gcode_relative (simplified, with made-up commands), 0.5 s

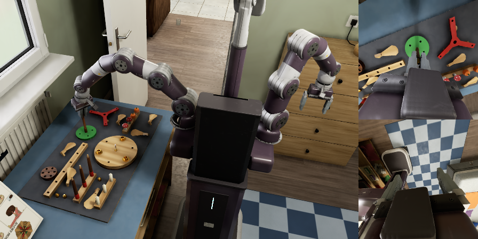R 243 -373 314, 0 0 -100, 0 -100 0, 94. L 97 747 150, 15 22 -96, 83 -56 0, 12. Base. Camera -994 54 1166, 75 13 -65, 21 -98 5

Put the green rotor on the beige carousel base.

T1 G91 G1 X0.0 Y0.3 Z0.1
T2 G91 G1 X-2.6 Y-10.0 Z25.1 A0.0 B0.0 C0.0 S0.0
